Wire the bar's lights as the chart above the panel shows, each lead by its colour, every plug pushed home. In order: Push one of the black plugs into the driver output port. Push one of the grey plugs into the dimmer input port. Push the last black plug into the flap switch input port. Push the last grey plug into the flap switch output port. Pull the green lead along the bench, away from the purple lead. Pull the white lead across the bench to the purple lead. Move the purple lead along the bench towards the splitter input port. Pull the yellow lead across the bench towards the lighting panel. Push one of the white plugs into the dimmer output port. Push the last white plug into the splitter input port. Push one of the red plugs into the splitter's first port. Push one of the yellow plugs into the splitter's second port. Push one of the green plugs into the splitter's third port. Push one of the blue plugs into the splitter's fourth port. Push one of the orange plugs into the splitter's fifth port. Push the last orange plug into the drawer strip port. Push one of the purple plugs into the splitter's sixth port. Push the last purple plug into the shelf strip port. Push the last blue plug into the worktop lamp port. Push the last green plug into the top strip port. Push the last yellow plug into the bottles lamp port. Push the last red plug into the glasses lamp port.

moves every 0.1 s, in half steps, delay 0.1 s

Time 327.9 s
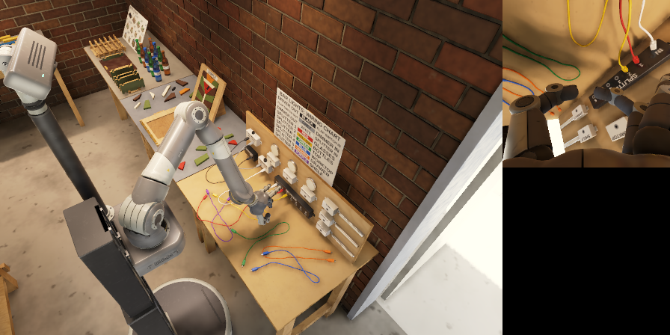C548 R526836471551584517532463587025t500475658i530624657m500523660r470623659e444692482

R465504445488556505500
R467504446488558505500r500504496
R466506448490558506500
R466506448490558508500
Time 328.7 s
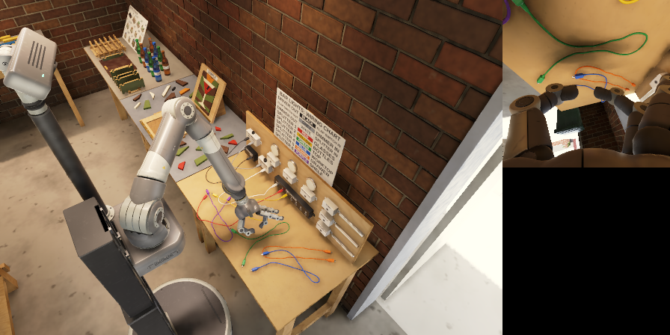C548 R510838446534588466591478535025t500475658i530624657m500523660r470622659e440691483

R472512441497554512500
R471522439497554512500
R469540438497548510500
R470554442500540508500
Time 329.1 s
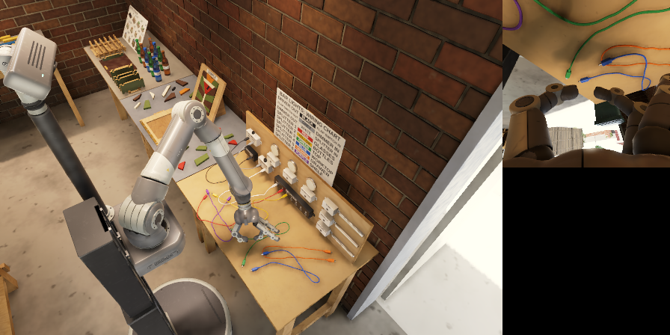C548 R503841432510588454599486496025t500475658i530624657m500523660r470622660e453695480

R473552452500528506500
R481540468501518504500
R491522485
R497506495
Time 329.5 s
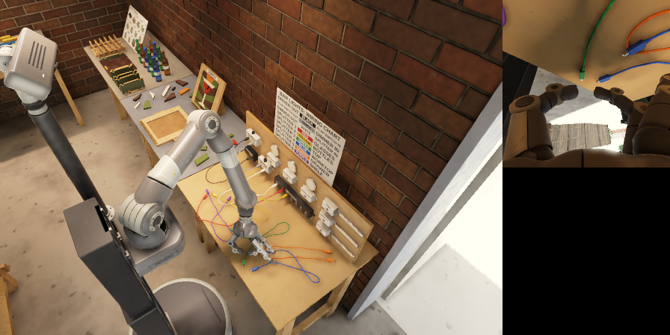C548 R497852423498588453597490477025t500475658i530624657m500523660r470622660e462701477

hold
hold
hold
R500516494500506500500
